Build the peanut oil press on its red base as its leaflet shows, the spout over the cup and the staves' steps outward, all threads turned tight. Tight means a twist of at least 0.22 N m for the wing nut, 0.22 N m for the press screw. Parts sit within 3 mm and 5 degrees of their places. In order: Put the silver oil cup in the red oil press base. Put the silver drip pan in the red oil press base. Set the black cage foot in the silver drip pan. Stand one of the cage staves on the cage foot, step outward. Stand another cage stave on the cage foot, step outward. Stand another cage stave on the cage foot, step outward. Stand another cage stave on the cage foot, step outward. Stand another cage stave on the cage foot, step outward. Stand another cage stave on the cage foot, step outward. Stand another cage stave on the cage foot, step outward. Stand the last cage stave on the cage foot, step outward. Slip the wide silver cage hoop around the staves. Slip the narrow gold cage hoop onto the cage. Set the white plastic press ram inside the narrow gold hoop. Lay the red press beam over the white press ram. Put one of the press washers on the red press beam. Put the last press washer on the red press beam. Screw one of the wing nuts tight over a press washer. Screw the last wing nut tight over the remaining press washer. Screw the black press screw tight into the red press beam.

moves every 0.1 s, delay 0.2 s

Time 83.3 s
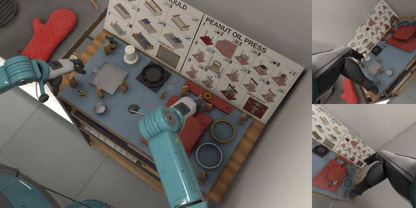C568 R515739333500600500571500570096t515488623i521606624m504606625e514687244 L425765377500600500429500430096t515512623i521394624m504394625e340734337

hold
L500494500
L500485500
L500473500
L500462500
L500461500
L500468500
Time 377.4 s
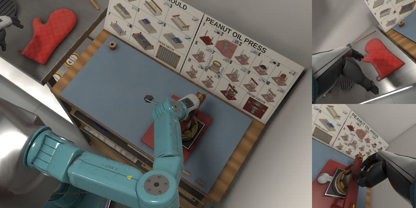C568 R523787358500600500588500547036t513520624i524571625m507573626e500713277 L353801445500600500458500409096t515512623i521394624m504394625e287786389

R501500500499515499500t505503500m499498499
R501500500499513500500t508503500
R501500499500510500500t511504500
R500500500500498500500t513505500m498496499
Rt514506500m497495498
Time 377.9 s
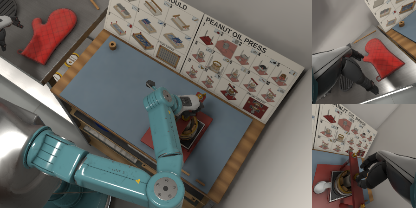C568 R523787358499600500597501525039t506519624i524571625m508574626e503727279 L353801445500600500458500409096t515512623i521394624m504394625e287786389

Rt516506500
Rt517507500m497495498
Rt518507499m497494498
R500499500500499499500t520503500i500505500m497498499
R500499499500489499500t521502499i500506500m496500498
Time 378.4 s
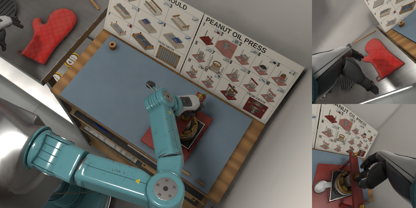C568 R523787358499600500596501529039t508519624i524571625m508574625e503723279 L353801445500600500458500409096t515512623i521394624m504394625e287786389

R499499498500479499500t521502499
R498497498500475500500t520502499m497501499
R498495500501475500500
R499492501501478500500t510502499m499500500
R499488501500482500500t507502499m501501500
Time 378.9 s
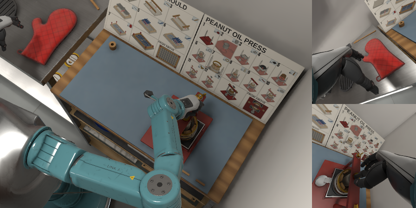C568 R523787357501600500581500558044t523517624i524577625m504576624e498706276 L353801445500600500458500409096t515512623i521394624m504394625e287786389

R500480500500490500500t503502500m502501501
R500471499t492499501m503501501
R500458499t488498501m502501501
R499450500t487498501
R499451500t491499500
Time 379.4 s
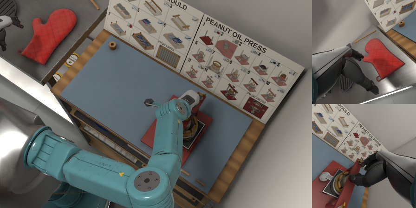C568 R523776357501600500567499575044t527518624i524577625m506577625e491693275 L353801445500600500458500409096t515512623i521394624m504394625e287786389

R499460500t495499500
R500475500
R501487500
hold
R500499500
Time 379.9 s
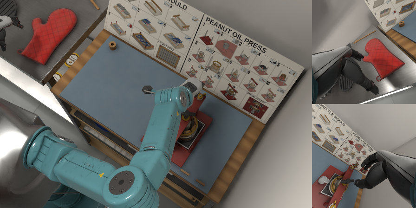C568 R522756357501600501567499574046t515516624i524577625m507577625e485685273 L353801445500600500458500409096t515512623i521394624m504394625e287786389

hold
hold
hold
hold
hold
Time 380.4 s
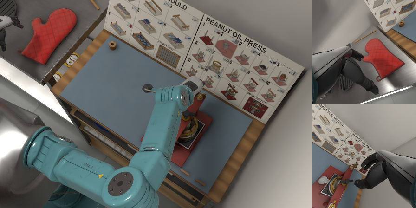C568 R522755357501600500567499574046t515516624i524577625m507577625e484685273 L353801445500600500458500409096t515512623i521394624m504394625e287786389

hold
hold
hold
hold
